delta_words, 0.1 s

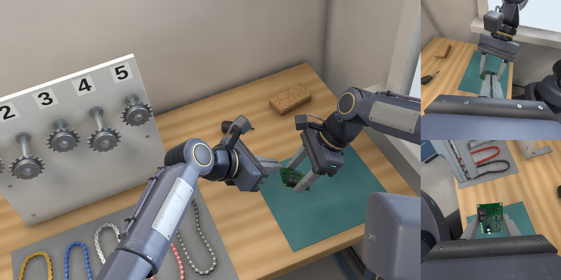R 80 870 619, -56 82 -10, -16 1 99, 54. L 28 785 589, 67 64 37, 48 0 -88, 3. Camera 1007, -10 75 65, 99 13 0

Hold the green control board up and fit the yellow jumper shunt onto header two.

R left 10 up 9 near 15 tipnear 1 ccw 15 tipleft 4 close 10 L right 11 down 9 away 7 tipaway 1 tipright 1 close 3
